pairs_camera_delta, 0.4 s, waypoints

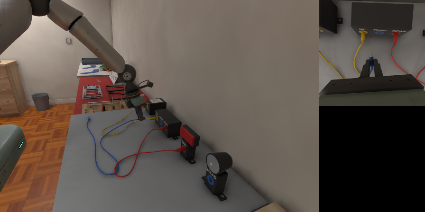R -90 55 787, 20 85 49, 50 34 -79, 11. Base. Camera 424, 4 -93 -37

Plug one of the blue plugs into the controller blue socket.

position x=+48 y=+23 z=+8 rotation rx=-0.1 ry=+7.2 rz=+2.7 grip=-11 | base forward=+0 left=+0 turn_left=+0.0
